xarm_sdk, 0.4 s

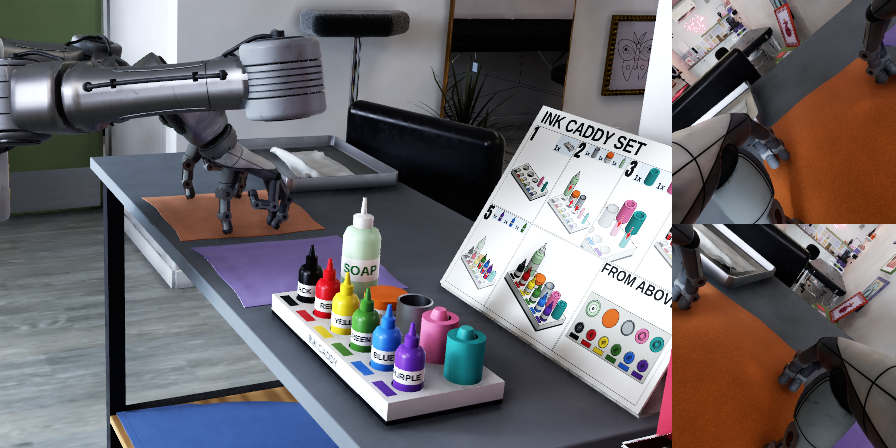R 484 -217 17, 2 0 -100, 99 -15 2, 67, tips 12 9 134, 26 92 135, 7 93 135, -11 44 71. L 521 -28 16, 2 0 -100, -97 26 -2, 67, tips 12 -9 134, 26 -93 136, 7 -92 135, -11 -44 71. Base. Camera -348 -1547 525, 58 76 -31, 81 -59 6
right.set_servo_cartesian([484.0, -217.4, 16.8, 178.7, -0.1, 81.5])
right.set_gripper_position(552)
right.move_thumb(11.8, 9.2, 134.2)
right.move_index(25.6, 92.5, 135.5)
right.move_middle(7.1, 92.9, 135.4)
right.move_ring(-10.6, 43.6, 71.1)
left.set_servo_cartesian([521.5, -28.4, 15.9, -179.0, 0.1, -104.9])
left.set_gripper_position(553)
left.move_thumb(11.8, -8.8, 133.6)
left.move_index(25.7, -92.6, 135.6)
left.move_middle(6.7, -92.3, 135.3)
left.move_ring(-10.7, -43.5, 71.1)
base.move(0.0, 0.0, 0.0)

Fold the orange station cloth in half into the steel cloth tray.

right.set_servo_cartesian([486.8, -218.2, 14.8, 178.5, -0.1, 81.4])
right.set_gripper_position(377)
right.move_thumb(13.8, 20.4, 134.1)
right.move_index(25.5, 80.2, 135.5)
right.move_middle(7.1, 80.7, 135.4)
right.move_ring(-11.1, 43.2, 71.2)
left.set_servo_cartesian([525.6, -28.0, 15.2, -178.8, 0.1, -104.8])
left.set_gripper_position(381)
left.move_thumb(13.8, -20.1, 134.4)
left.move_index(25.7, -80.8, 135.6)
left.move_middle(6.7, -80.3, 135.4)
left.move_ring(-10.6, -43.6, 70.6)
